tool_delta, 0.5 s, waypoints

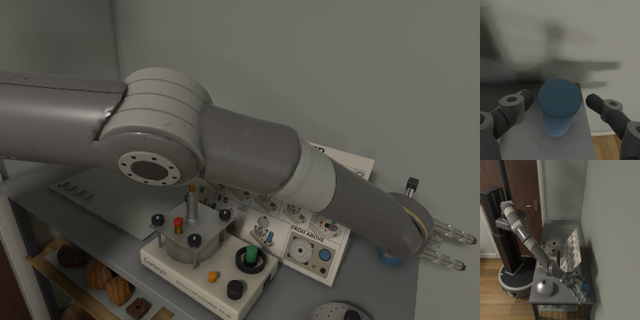R 420 439 551, 54 54 65, 78 -4 -62, 69, tips 0 -47 176, 30 124 157, 0 45 178, -30 123 159. Base. Camera 1342, 3 45 89, 100 -7 0

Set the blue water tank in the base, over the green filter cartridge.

R500500500500500500467t500521497i500496504m500473495r500499501 B500500500
